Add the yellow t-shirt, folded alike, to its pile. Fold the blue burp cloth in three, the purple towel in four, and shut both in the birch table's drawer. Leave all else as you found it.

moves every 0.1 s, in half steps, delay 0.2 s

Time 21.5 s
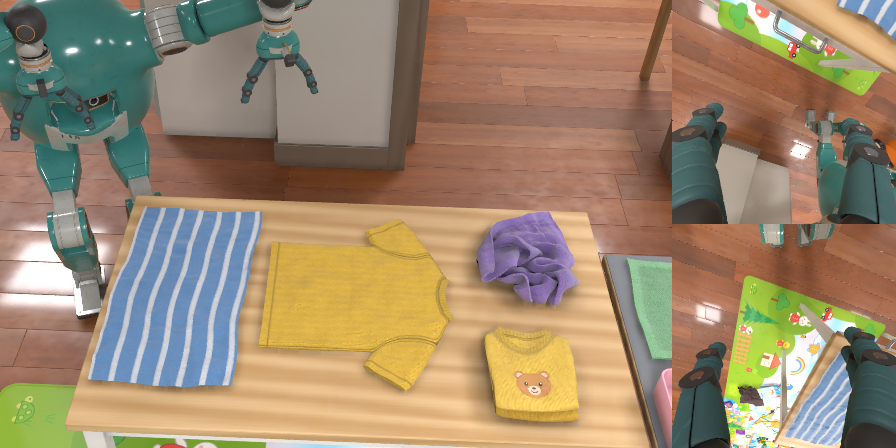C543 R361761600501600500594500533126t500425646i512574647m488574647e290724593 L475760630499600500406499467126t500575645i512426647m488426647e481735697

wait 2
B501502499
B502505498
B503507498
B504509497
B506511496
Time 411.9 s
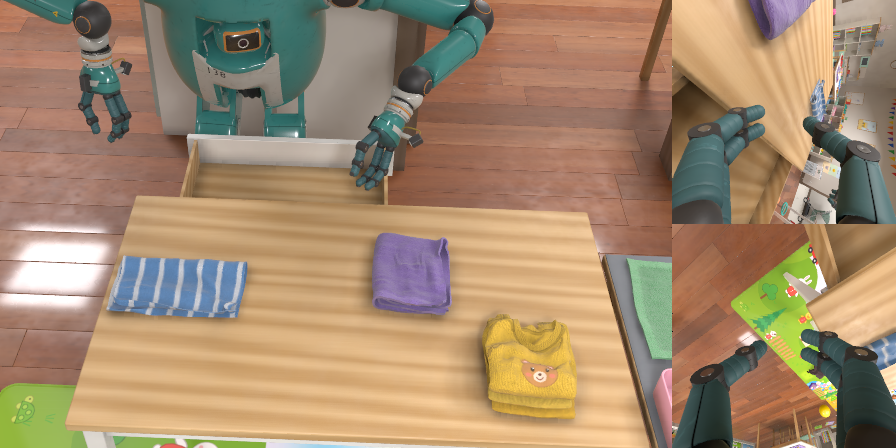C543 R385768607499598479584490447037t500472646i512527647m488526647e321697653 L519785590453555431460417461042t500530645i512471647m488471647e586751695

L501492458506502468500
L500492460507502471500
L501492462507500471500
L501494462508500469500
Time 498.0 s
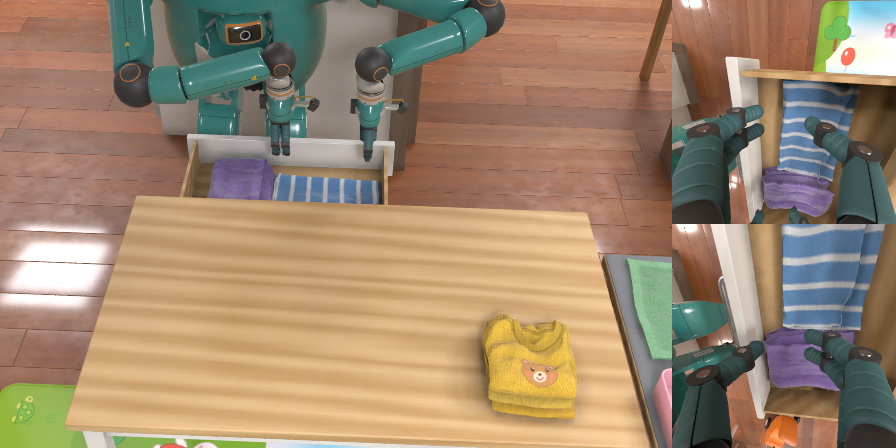C543 R476795635501599514496514401044t500469645i512530646m488530647e402750621 L524797633500599514496514401045t500532645i512470647m488470646e585732666

R456480492496482499500e455458483 L515500499489502528500t500494499i500505499m500504499
R456480492496484499500e457468488 L513500499489504528500t500500501i500501500m500500501
R457484490496484499500e475490497 L511500498489504528500i500500501e510476559
R456484488496484499500e456486496 L511500498488504527500i500499501
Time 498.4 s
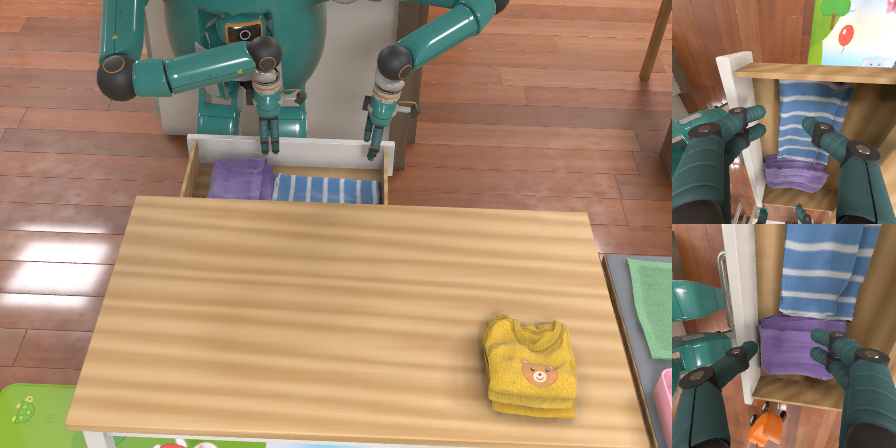C543 R468791633501599511508511401058t500462645i512537646m488537647e395745618 L527796632482598508493507400038t500528645i512473646m488473646e589725677

R453484489496484499500 L513500500484506526500t500501500i500499500
R451484488496482499500 L513502500484508526500
R453486489496482500500 L510502502483510523500
R451486488496482500500 L508502501482514519500
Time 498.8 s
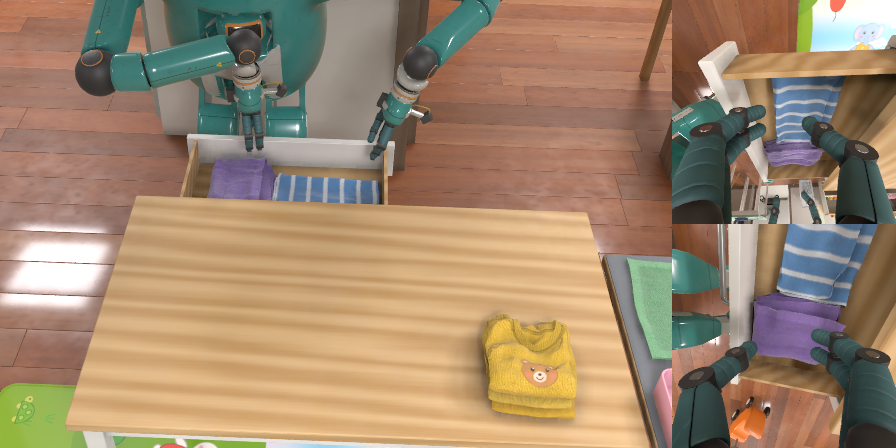C543 R458787631501600508520508402059t500461645i512538646m488538647e385741618 L529796632463593499488495401040t500529646i512472647m488472647e591727691

R452486486496484500500 L506502502479518516500
R452488486496484500500 L500502504479518511500
R452488486496484500500 L498500506476518508500
R452488486496484500500 L499500508474518505500
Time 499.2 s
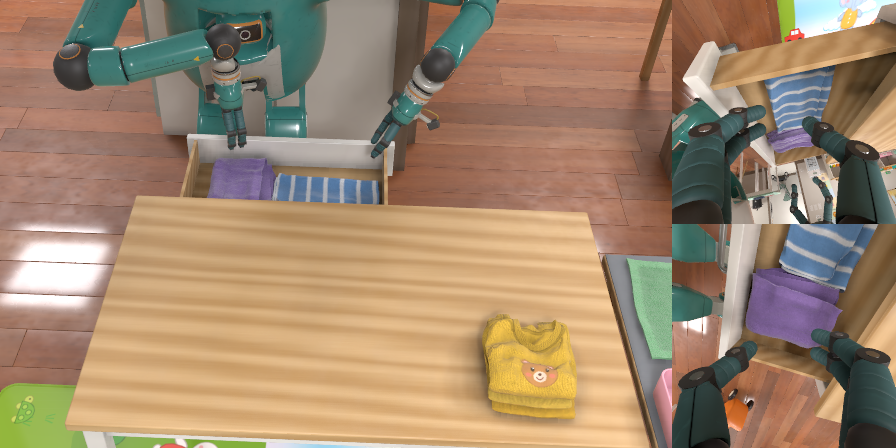C543 R447784628501600504533504406059t500461645i512538646m488538647e374738618 L530796632449586491479478405040t500529646i512472646m488472647e590738703

R452488486495484502500 L498502510474516505500
R452490486495484502500 L496502511474516505500
R452490486496484500500 L495502513473514505500
R452490486496484500500 L495502513473514505500
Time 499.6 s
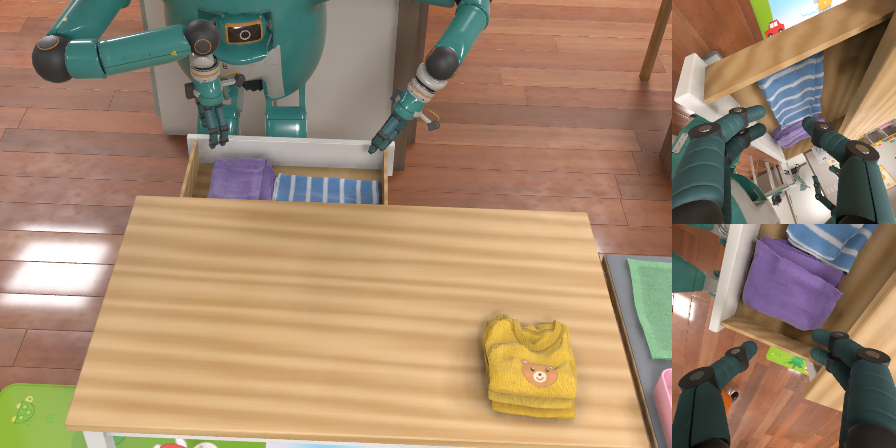C543 R436782625499600500545501410059t500461645i512538646m488538647e364735621 L529796633443580482469459414040t500529646i512472646m488472647e587744713

R454492487496486500500 L495502513473514505500
R452492484493486502500 L497502514471514504500
R451492484493484502500 L496502516471514504500
R451492484496484500500 L494502517473514505500
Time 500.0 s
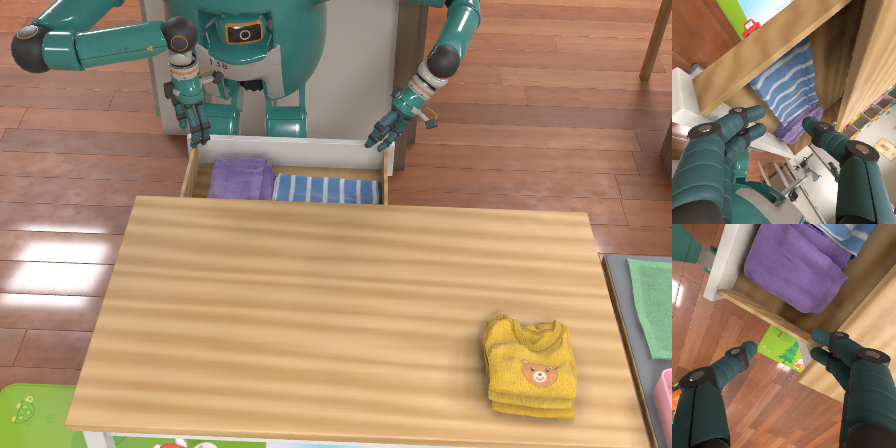C543 R425780622500600497555497416059t500461645i512538646m488538647e353733625 L528796636438573472462441429040t500529646i512472646m488472647e582751723

R451492484496486500500 L494502517473512505500
R451492484493486502500 L493502519471512504500
R452494484493486502500 L490502522471512504500
R452494484495486502500 L488504526471510504500
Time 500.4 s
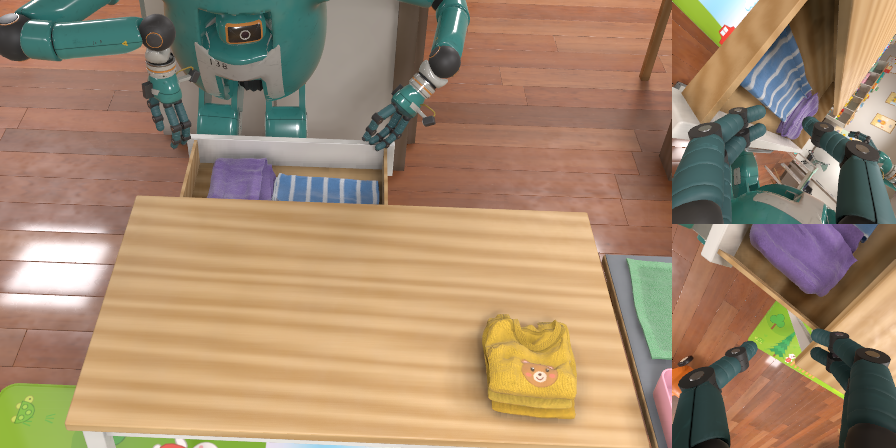C543 R414778618500600492564494423059t500461645i512538646m488538647e342729631 L527797639433564463458426447040t500529646i512472646m488472647e575757734

R451494482495486502500 L480504542470506506500
R453494482495486502500 L471506560471500508500
R469498491496492500500 L461506569476492512500
L454508572482486514500
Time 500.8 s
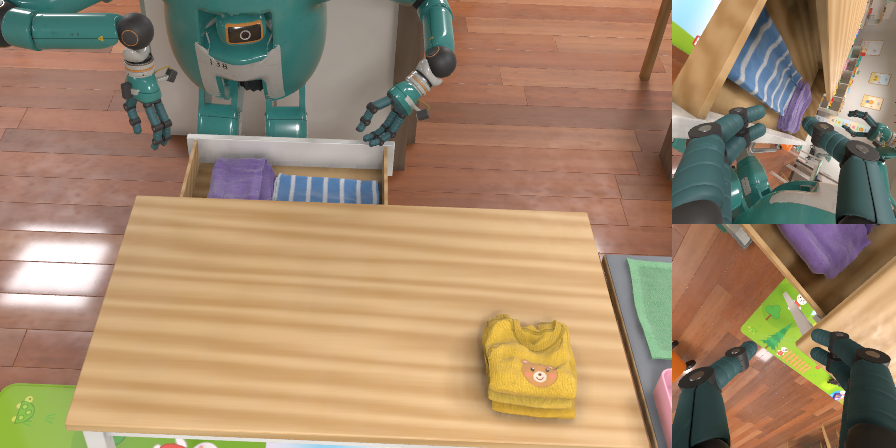C543 R404777614499599487572492431059t500461645i512538646m488538647e333726639 L524797647428552453459415468040t500529646i512472646m488472647e564762746

R500500500 L450510571486484514500
L446510565491484512500
L438514556495482507500
L432518549499482502500
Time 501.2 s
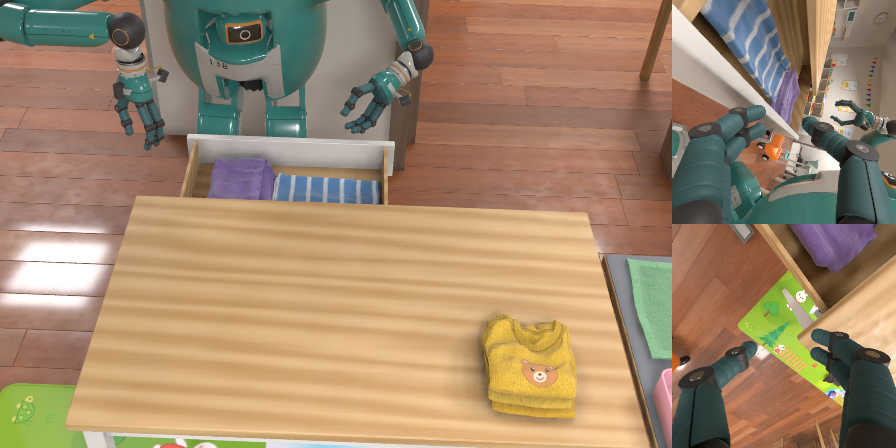C543 R401776613500599486574491433059t500461645i512538646m488538647e330725642 L513799662430538439471407476040t500529646i512472646m488472647e538761766

L429526542503484499500
L428532533503484497500
L433544520508484495500
L438554507514486490500
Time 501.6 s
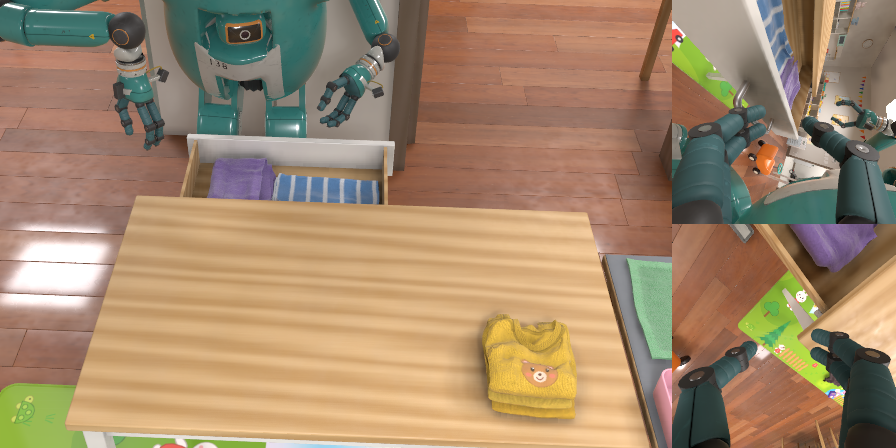C543 R401776613500599486574491433059t500461645i512538646m488538647e330725642 L498803672439537430475407473040t500529646i512472646m488472647e511752775

L452558497520488486500e459494495
L466554494523492485500e482502497
Re500494500 L484534496515496489500e491506496
L496512499
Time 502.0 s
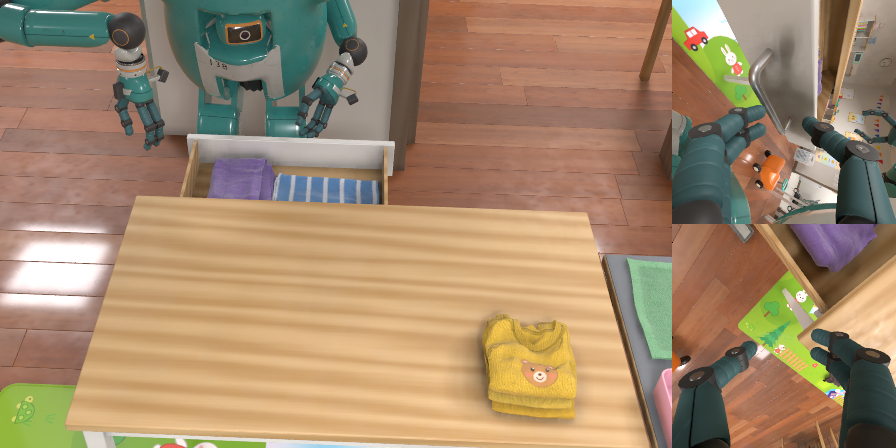C543 R401776613500599486574491433059t500461645i512538646m488538647e330725642 L487815674450550429471413459040t500529646i512472646m488472647e494748775

hold
hold
L496506494e507508498
L492512488e514516497
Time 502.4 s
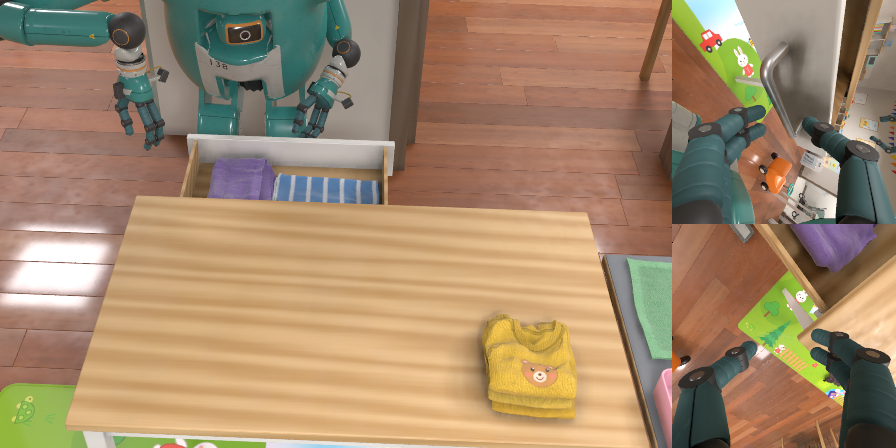C543 R401776613500599486574491433059t500461645i512538646m488538647e330724642 L485819673453554431469416455040t500529646i512472646m488472647e493749775

L489514485e515520495
L490514486e511520493
L490516486e505520493
L490516486502500501500e496520492
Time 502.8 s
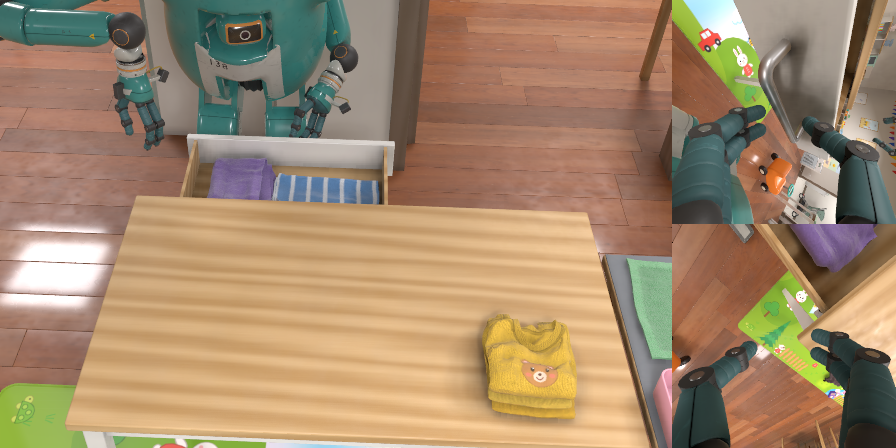C543 R401776613500599486574491433059t500461645i512538646m488538647e330724642 L483821671453554431469416456040t500529646i512472646m488472647e495751774

L490514486e504522489
L490514488e509518493
L495508492
hold
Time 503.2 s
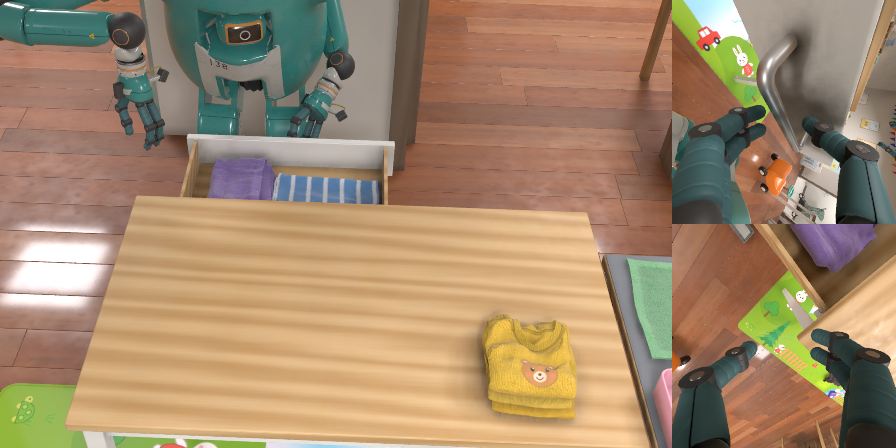C543 R401776613500599486574491433059t500461645i512538646m488538647e330724642 L481824668453555431469416455040t500529646i512472646m488472647e496756772

L500500500
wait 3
Lt500495500i500505500m500506500
hold
Lt500495500m500506500
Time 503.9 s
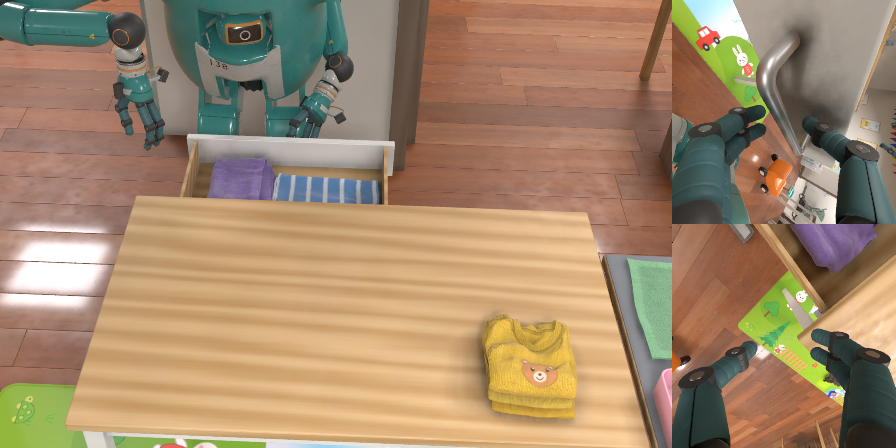C543 R401776613500599486574491433059t500461645i512538646m488538647e330724642 L481825667453555431469416455040t500529646i512472646m488472647e497758771

Lt500495500i500505500m500506500
Lt500495500i500504500m500506500
Lt500495500i500504500m500506500
Lt500495500i500504500m500506500
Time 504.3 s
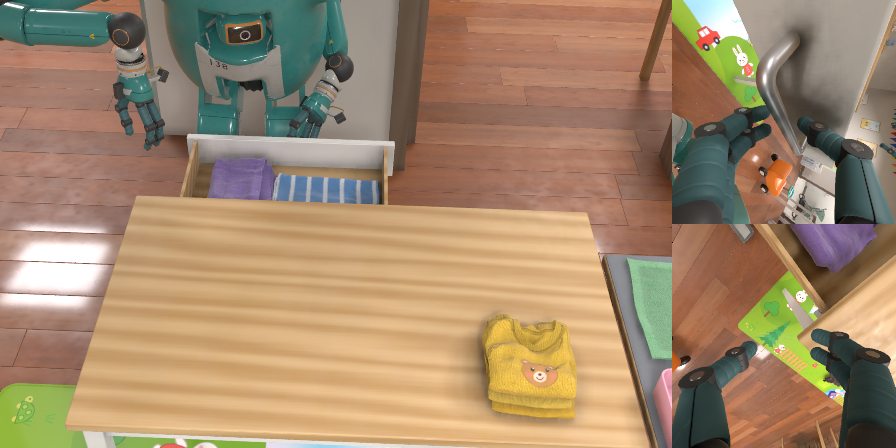C543 R401776613500599486574491433059t500461645i512538646m488538647e330724642 L481825667453555431469416455027t500523646i512478646m488479647e497757771

Lt500495500i500504500m500506499
Lt500495500i500504500m500506499
Lt500495500i500504500m500506500
Lt500495500i500504500
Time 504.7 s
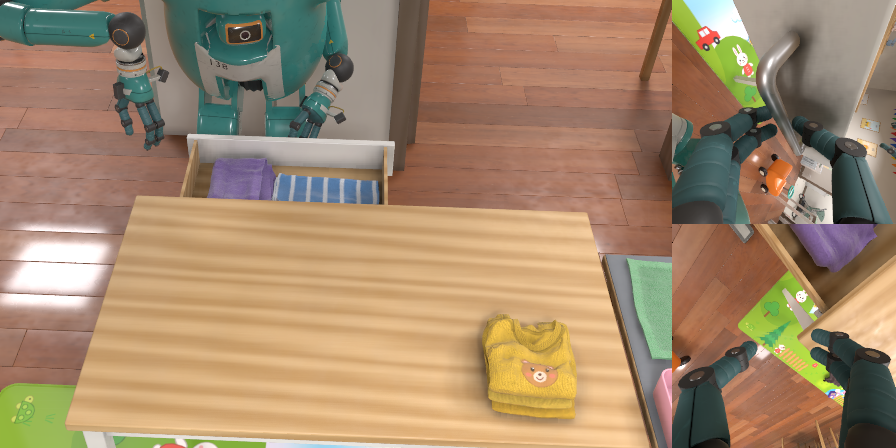C543 R401776613500599486574491433059t500461645i512538646m488538647e330724642 L481825667453555431469416455016t500517646i512482646m488486647e497757771

Lt500500499i500504500m500505500
Lt500501500i500504500m500505500
Li500505500m500505500
Li500505500
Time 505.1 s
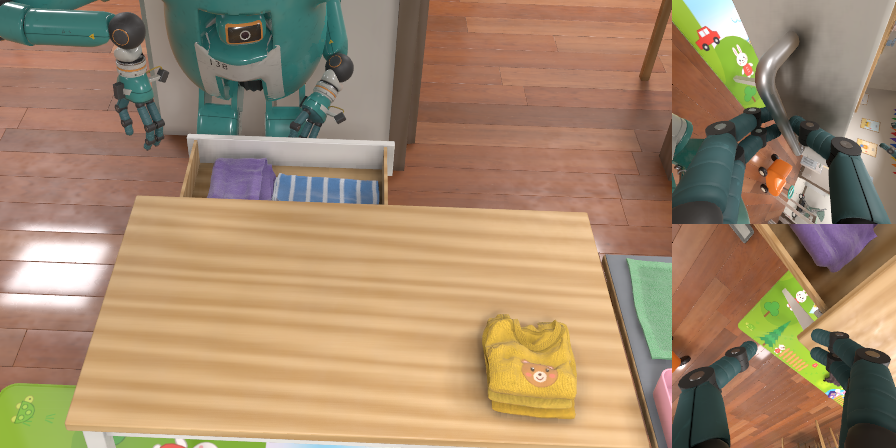C543 R401776613500599486574491433059t500461645i512538646m488538647e330724642 L481825667453555431469416455008t500514646i512487646m488492647e497758771

Li500505500
Li500505500
Lt500499500i500502500
Lt500491497i500505498m500506497
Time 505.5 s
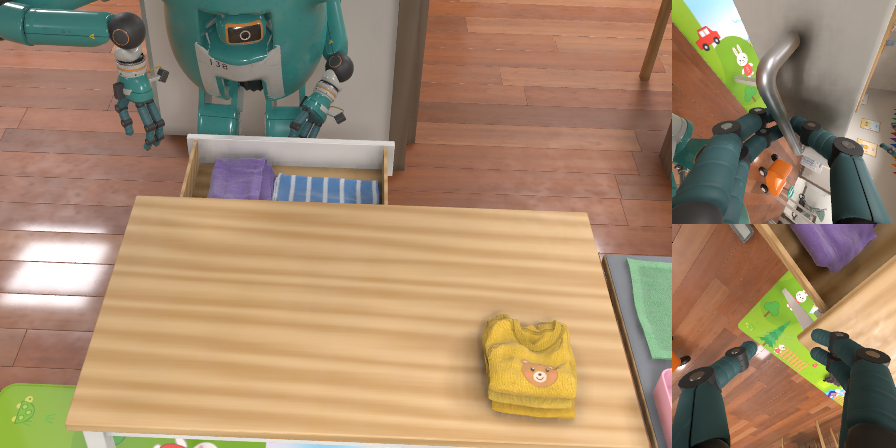C543 R401776613500599486574491433059t500461645i512538646m488538647e330724642 L481825667453555431469416455005t500516646i512492647m488496647e497758771

Lt500480491i500512494m500514493
Lt500472484i500519489m500522488
hold
Lt500475484i500513492m500523486
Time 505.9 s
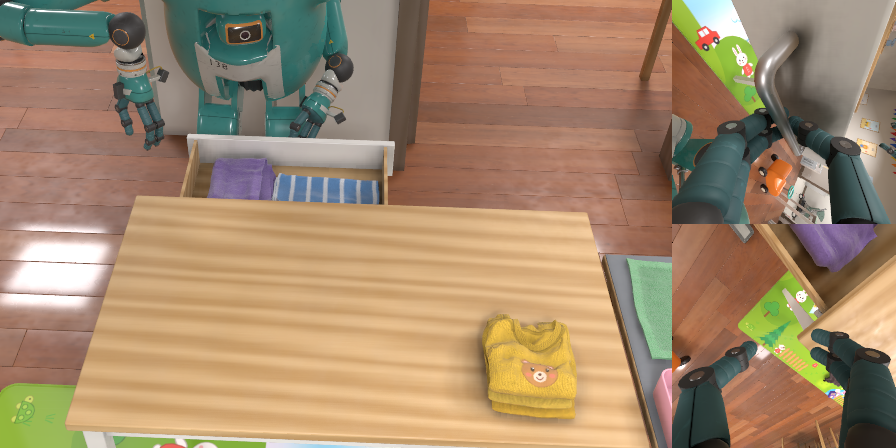C543 R401776613500599486574491433059t500461645i512538646m488538647e330724642 L481825667453555431469416455000t500511645i512500644m488498646e496758771

L502500507t500478486m500521487
Lt500477487m500522487
Lt500478487
hold
L501500503i500512493m500522486
L502500494e515508499
L501500485t500477485e518514498
